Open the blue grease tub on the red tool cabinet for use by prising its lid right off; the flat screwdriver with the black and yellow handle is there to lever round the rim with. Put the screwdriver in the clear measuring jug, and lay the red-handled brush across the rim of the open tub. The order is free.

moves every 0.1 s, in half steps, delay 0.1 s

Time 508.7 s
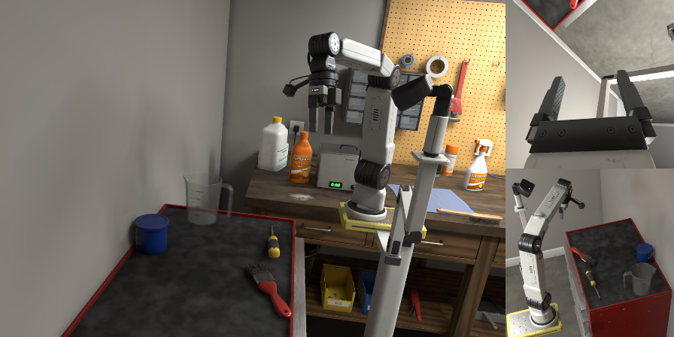C519 R544559484505595470560521577068

hold
R496510502502504500500
R490528506506512498500
R482554514514522496500
R472582521520534496500
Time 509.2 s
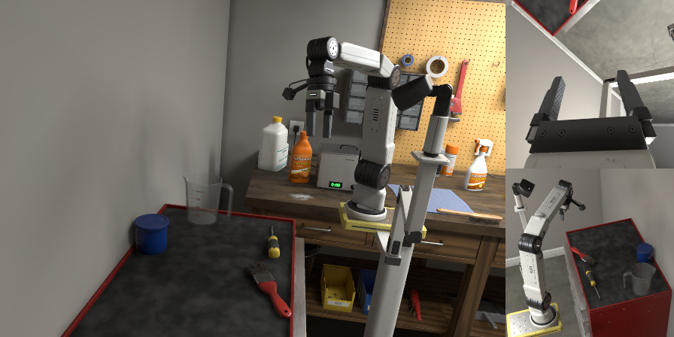C519 R543563485504596473565518574068

R466604527524542496500
R467616533528546495492
R469620539528544497500
R471620543528542501500
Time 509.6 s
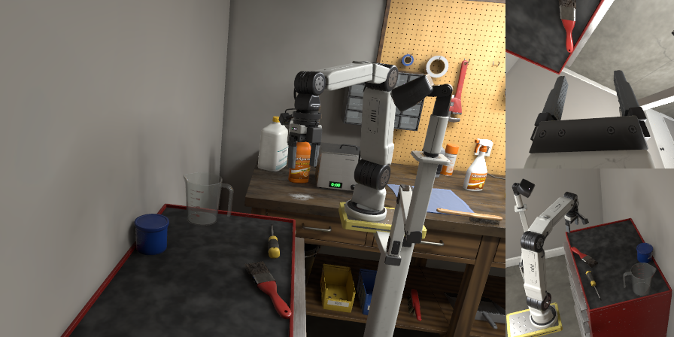C519 R536586491502600491585503553060

R475620544528542503500
R477618544526540504500
R481618548526536504500
R485618550526534506500
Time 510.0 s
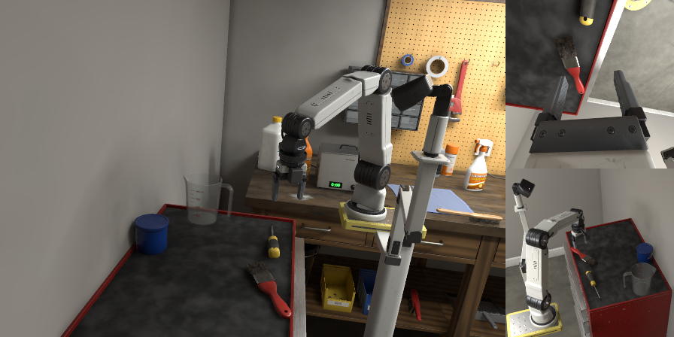C519 R530612500500599511597497525060

R489612548524532506500
R493604546520528506500
R495584538516520506500
R496558526512512504500
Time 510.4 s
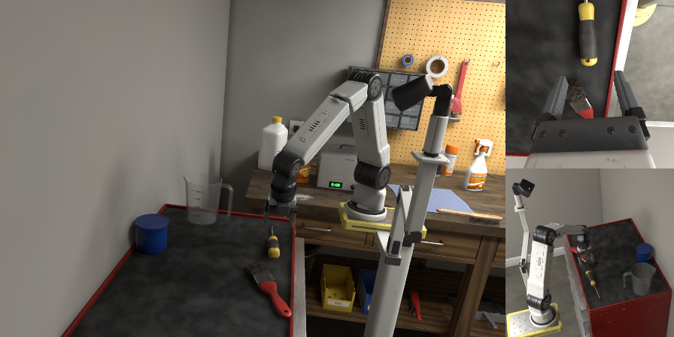C519 R528635511501596527600498503060

R498532514506508502500
R500512506
R500502502
hold
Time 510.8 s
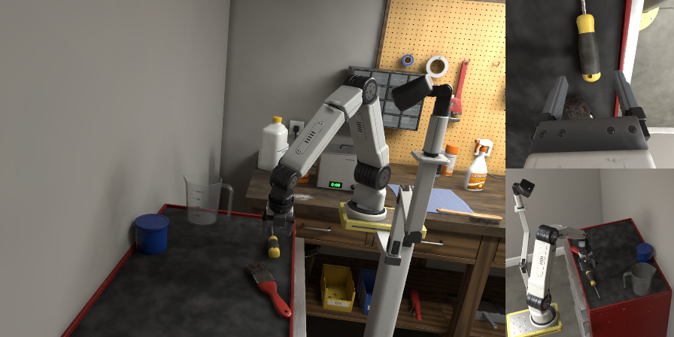C519 R528641513501595531600500498060

hold
R500506502
R500518506
R500534512
R500548516
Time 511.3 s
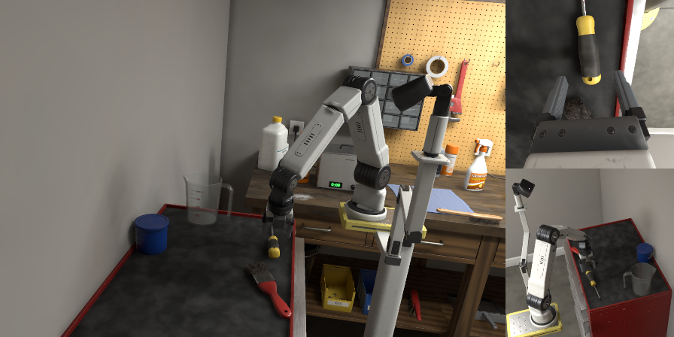C519 R528644514501595531600500498060

R500552516
R500548514
R500538512
R500532510
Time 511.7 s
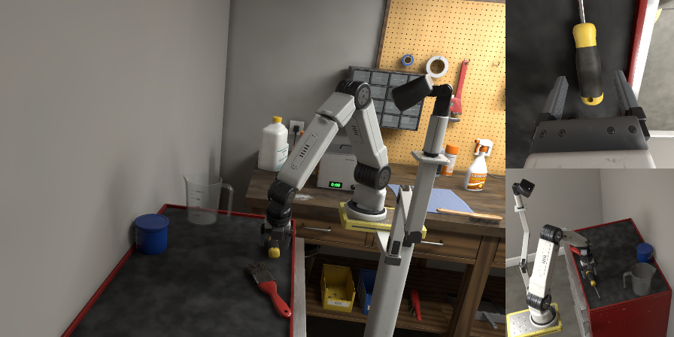C519 R528654517501595531600500498060

R500520508
hold
R500502500
R500500498500500502460
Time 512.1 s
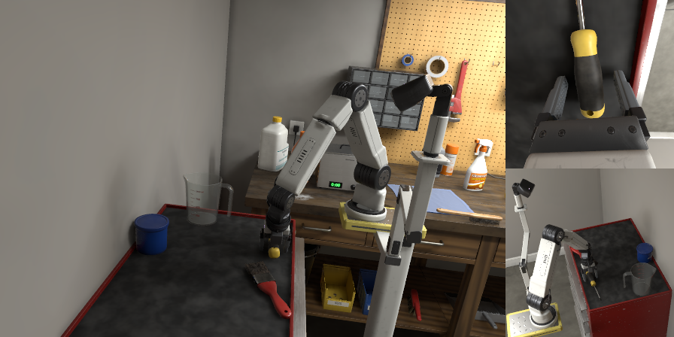C519 R528658519501595531600500498060

R500500498500500502460
R500498500500500500460
R500500500500500500463
hold
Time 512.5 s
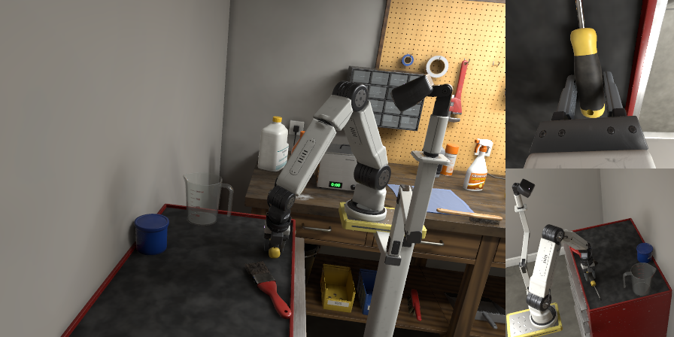C519 R528658519500595531600500498033

hold
R500482500
R500464500500498498500
R494448498498488498500
R486442494498476500500
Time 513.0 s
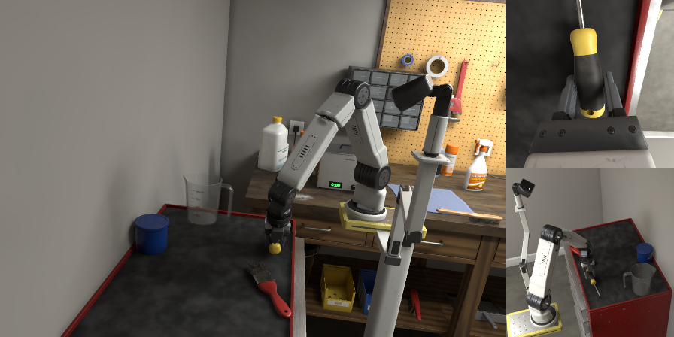C519 R528653519500595531600500499033

R474458488496460502500
R464480485496446502500
R460494483496438502500
R458494481498436504500
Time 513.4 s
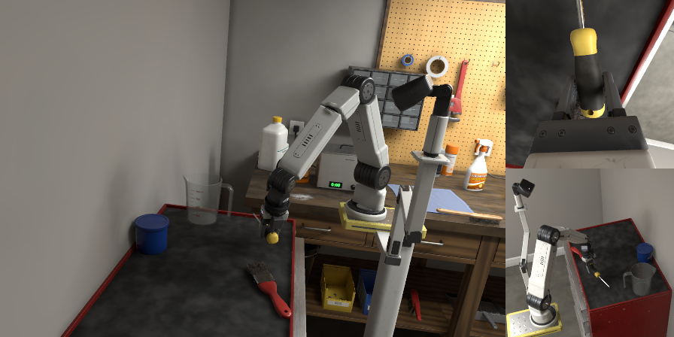C519 R522645516490596526595501532033

R460494479500436504500
R460494479502438504500
R462494479502438506500
R462494479504436508500
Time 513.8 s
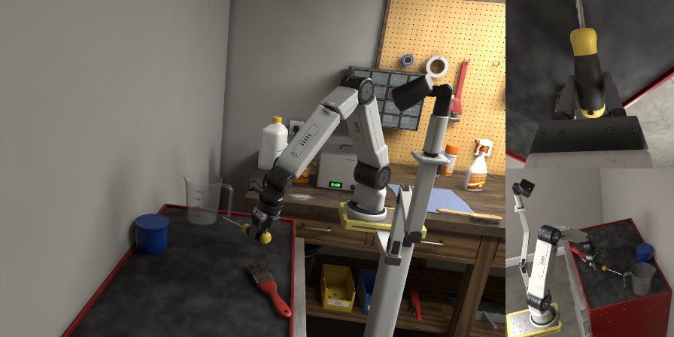C519 R513644512477596518570503571033

R462492479506438508500
R464492479508438508500
R464494481508442510500
R464500483508448510500
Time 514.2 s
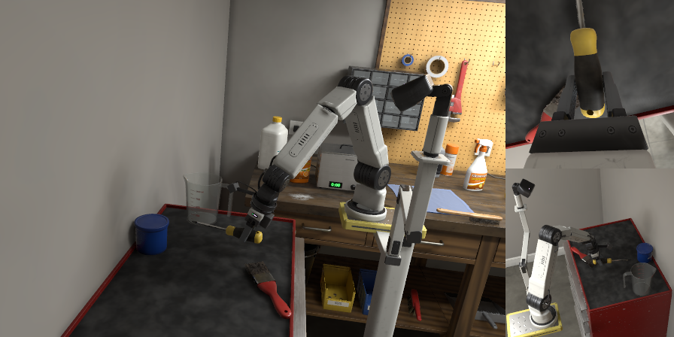C519 R505643507465593509531502595033

R464508491506468506500
R468516497502486502500
R480512500
hold
